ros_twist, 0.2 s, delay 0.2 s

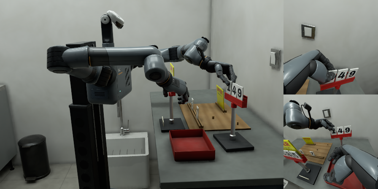R 447 -274 1086, -32 64 -70, 94 31 -15, 40, tips 17 18 124, 26 75 125, 6 75 124, -15 75 121. L 674 -150 1117, 36 -67 -65, -90 -42 -7, 0, tips 16 -38 123, 24 -53 125, 6 -53 124, -13 -52 121. Base. Camera 640 -1351 1384, -28 92 -26, 96 28 -5

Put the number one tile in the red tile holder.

right_twist: {linear: {x: 0.000, y: 0.000, z: 0.000}, angular: {x: 0.00, y: 0.00, z: 0.00}}
right_gripper: {position: 0.039}
right_thumb: {thumb_x: 0.000, thumb_y: 0.000, thumb_z: 0.000}
right_index: {index_x: 0.000, index_y: 0.000, index_z: 0.000}
right_middle: {middle_x: 0.000, middle_y: 0.000, middle_z: 0.000}
right_ring: {ring_x: 0.000, ring_y: 0.000, ring_z: 0.000}
left_twist: {linear: {x: 0.000, y: 0.000, z: -0.003}, angular: {x: 0.00, y: 0.00, z: 0.00}}
left_gripper: {position: 0.000}
left_thumb: {thumb_x: 0.000, thumb_y: 0.000, thumb_z: 0.000}
left_index: {index_x: 0.000, index_y: 0.000, index_z: 0.000}
left_middle: {middle_x: 0.000, middle_y: 0.000, middle_z: 0.000}
left_ring: {ring_x: 0.000, ring_y: 0.000, ring_z: 0.000}
cmd_vel: {linear: {x: 0.000, y: 0.000}, angular: {z: 0.00}}
